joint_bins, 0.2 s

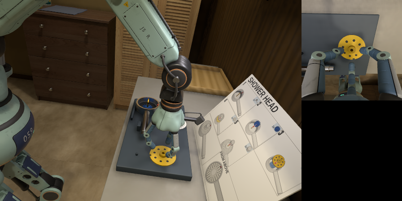R joints 13 37 92 3 42 114, 519 -120 66, 1 0 -100, -63 -78 -1, 46, tips 0 -31 146, 27 16 146, -27 16 147. Torso joints 281. Base. Camera 379 -595 521, 14 84 -52, 99 -10 12

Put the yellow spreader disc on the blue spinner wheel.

128 131 127 128 126 128 73 128 131 128 125 127 128 131 126 128 128 128 128 128
